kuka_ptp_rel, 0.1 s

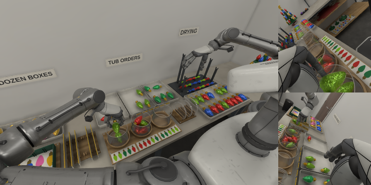R joints 82 100 -57 117 137 -60 -31, 517 -311 315, 7 16 -99, 38 91 17, 104, tips 9 -10 133, 25 112 135, 7 113 135, -11 113 131. L joints 71 86 -64 131 124 -59 -47, 459 238 131, 1 2 -100, 17 99 2, 21, tips 14 -26 134, 17 -76 135, 7 -49 68, -11 -47 60. Torso joints 589. Base. Camera 31 329 685, 69 -37 -62, -46 -89 2

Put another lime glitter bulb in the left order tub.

R: PTP_REL {A1 -0.05, A2 0.06, A3 -0.02, A4 0.09, A5 0.00, A6 0.09, A7 -0.04}
L: PTP_REL {A1 0.38, A2 -0.95, A3 -1.78, A4 1.00, A5 -4.17, A6 -0.43, A7 2.74}
L: GRIP(5.7)
